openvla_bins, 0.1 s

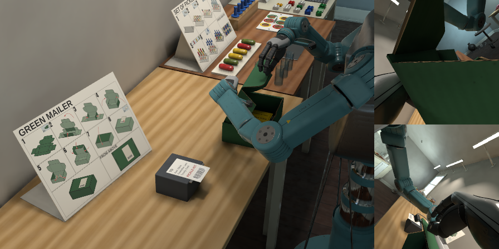R 261 -180 1693, -41 91 2, -49 -21 -84, 16, tips 15 31 125, 21 62 126, 4 62 125. L 160 -96 1833, 8 48 87, -15 87 -46, 21, tips 15 -28 125, 21 -65 126, 4 -65 126. Base. Camera 1912, 0 -83 -55

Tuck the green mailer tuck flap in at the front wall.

122 132 133 128 128 128 43 128 128 128 128 128 128 128 128 128 128 128 128 128 128 128 56 128 128 128 128 128 128 128 128 128 128 128 128
